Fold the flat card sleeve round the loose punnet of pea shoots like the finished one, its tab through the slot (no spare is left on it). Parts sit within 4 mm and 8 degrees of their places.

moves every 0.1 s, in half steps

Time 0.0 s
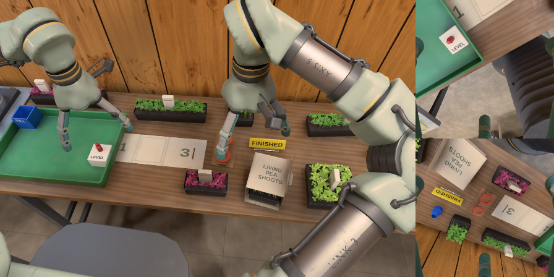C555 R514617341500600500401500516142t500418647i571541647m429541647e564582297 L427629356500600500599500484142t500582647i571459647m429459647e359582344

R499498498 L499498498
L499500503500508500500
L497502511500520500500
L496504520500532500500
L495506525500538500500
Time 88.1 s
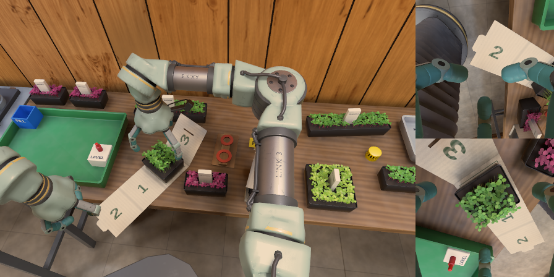C555 R461658362499600499476499403120t500432647i558534647m441534647e530601345 L418658314511599512468492594042t500529632i525486633m475485633e350616277

R531488532496524501500t500505500i489494500m510495500 L505550503
R532486534496524501500t500506500i489494500m510495500 L506552505497500503500
R532488534497524503500t500507500i489494500m510494500 L506554505
R532486534497524503500t500508500i490494498m510494500 L506554505
R533488534497524503500t500509500i490494494m510494497 L506554505499498503500
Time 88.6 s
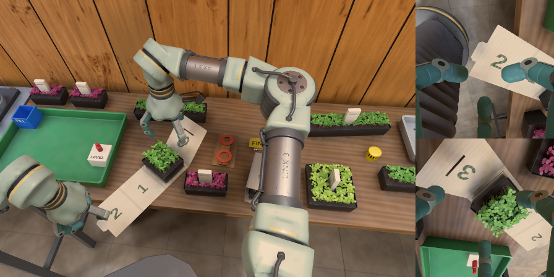C555 R468656370497600496458495409087t500442647i540524646m457525647e534601345 L419670315509599510468493595042t500529632i525486633m475485633e351622278

R532488534496524501500t500509500i490494490m510494493 L505554503
R532490534496524501500t500509500i489494488m510494489 L503552503499500503500
R532492534496524501500t500509498i491495491m510494488 L503550501497500503500
R531494532496522501500t500512492i497498495m504498494 L503544501
R528496529498520501500t500512490i498499499m503498496 L503538501
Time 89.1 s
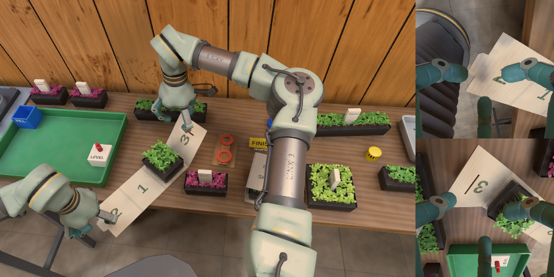C555 R474655378495600494444492418054t500457645i526515633m472516634e537601344 L420681316507599508468494594042t500529632i525486633m475485633e353628279

R524498524498518501500t500513488i499499500m503499499 L503532501498500501500
R519500521498516501500t500510494i498499499m501499499 L502526499
R515502516498512501500t500506500i491495496m507496496 L501522497
R512502513498510501500t500497502i500499500m501499499 L499518498499500503500
R509502508t500499498i501501501
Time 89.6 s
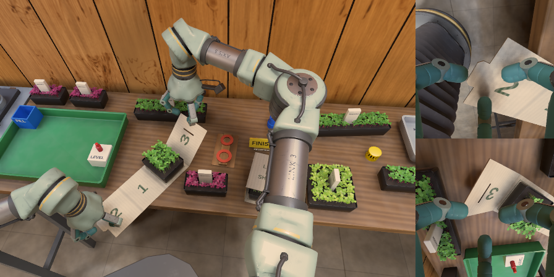C555 R478655382493600493435490424038t500470636i521512631m477513631e538602344 L420687317507600507468495595042t500529632i525486633m475485633e355632279

Rt500501496
Rt500503497i496498498m505497498
Rt500501499i501500500m499500501
R499496496t500501500
hold
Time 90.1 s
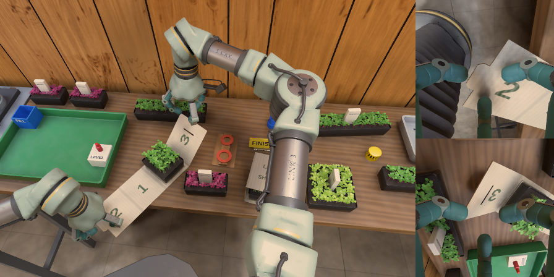C555 R479656383493600493434490425040t500471633i523513632m476513632e538602344 L420688317506600507468495595042t500529632i525486633m475485633e355632279

Ri502501501
Rm500501500
R499496496
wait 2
R499524496 L501502497
R498550494 L501504497
R495562491 L504506499
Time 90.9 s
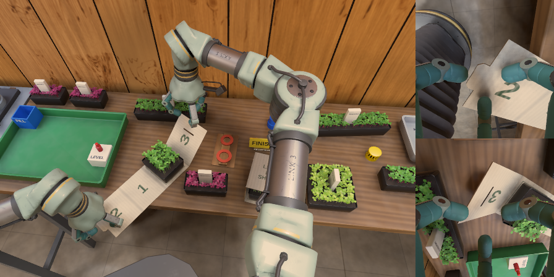C555 R479657383493600493434490425041t500471633i525514633m475515633e539604344 L420688317506600507468495595042t500529632i525486633m475485633e355632279

R490554488 L505504503
R490536486 L505502503
R492520488 L506500505
R493508490 L506498505
R495504491 L506498505
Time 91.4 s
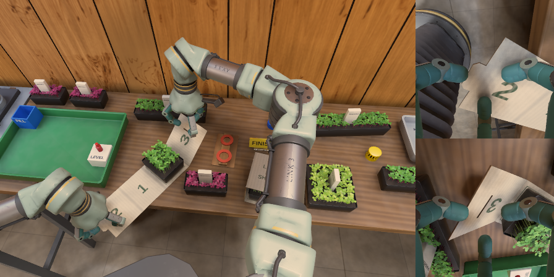C555 R477667381493600493434490425041t500471633i525514633m475515633e539609344 L421689318506600507468495595042t500529632i525486633m475485632e356633280

R496502493
hold
hold
Li499500500
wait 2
R505490503 Li498501499
R509482508
